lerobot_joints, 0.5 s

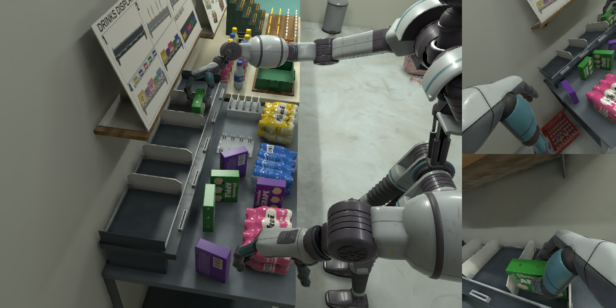R joints 60 40 -43 77 82 -47 24, 850 -196 220, -5 68 -73, 100 5 -2, 32, tips 21 31 153, 30 83 154, 6 84 154. L joints 64 107 -63 109 103 -39 -11, 494 649 361, -1 1 -100, -98 19 1, 119, tips 21 14 152, 30 -130 154, 6 -130 154. Torso joints 535. Base. Camera 562 1095 1089, 8 -74 -67, -99 -15 5
{"right_j1.pos": 59.7, "right_j2.pos": 39.9, "right_j3.pos": -43.1, "right_j4.pos": 76.5, "right_j5.pos": 81.6, "right_j6.pos": -46.9, "right_j7.pos": 24.1, "right_grip.pos": 27, "right_thumb_x.pos": 21.0, "right_thumb_y.pos": 31.3, "right_thumb_z.pos": 152.6, "right_index_x.pos": 30.2, "right_index_y.pos": 82.8, "right_index_z.pos": 154.2, "right_middle_x.pos": 5.8, "right_middle_y.pos": 83.9, "right_middle_z.pos": 154.0, "left_j1.pos": 63.8, "left_j2.pos": 107.4, "left_j3.pos": -62.7, "left_j4.pos": 108.7, "left_j5.pos": 103.4, "left_j6.pos": -39.4, "left_j7.pos": -11.3, "left_grip.pos": 100, "left_thumb_x.pos": 21.4, "left_thumb_y.pos": 13.5, "left_thumb_z.pos": 151.9, "left_index_x.pos": 29.9, "left_index_y.pos": -129.6, "left_index_z.pos": 153.6, "left_middle_x.pos": 5.8, "left_middle_y.pos": -130.1, "left_middle_z.pos": 154.5, "t1.pos": 534.8, "forward.pos": 0.0, "left.pos": 0.0, "turn_left.pos": 0.0}

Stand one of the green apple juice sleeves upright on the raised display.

{"right_j1.pos": 57.9, "right_j2.pos": 41.8, "right_j3.pos": -43.3, "right_j4.pos": 81.1, "right_j5.pos": 78.3, "right_j6.pos": -45.4, "right_j7.pos": 29.6, "right_grip.pos": 14, "right_thumb_x.pos": 24.7, "right_thumb_y.pos": 65.3, "right_thumb_z.pos": 140.6, "right_index_x.pos": 29.5, "right_index_y.pos": 59.6, "right_index_z.pos": 146.3, "right_middle_x.pos": 6.2, "right_middle_y.pos": 70.4, "right_middle_z.pos": 148.8, "left_j1.pos": 63.9, "left_j2.pos": 107.5, "left_j3.pos": -62.8, "left_j4.pos": 108.7, "left_j5.pos": 103.6, "left_j6.pos": -39.3, "left_j7.pos": -11.4, "left_grip.pos": 100, "left_thumb_x.pos": 21.4, "left_thumb_y.pos": 13.5, "left_thumb_z.pos": 151.9, "left_index_x.pos": 29.9, "left_index_y.pos": -129.6, "left_index_z.pos": 153.6, "left_middle_x.pos": 5.8, "left_middle_y.pos": -130.1, "left_middle_z.pos": 154.5, "t1.pos": 535.0, "forward.pos": 0.0, "left.pos": 0.0, "turn_left.pos": 0.0}
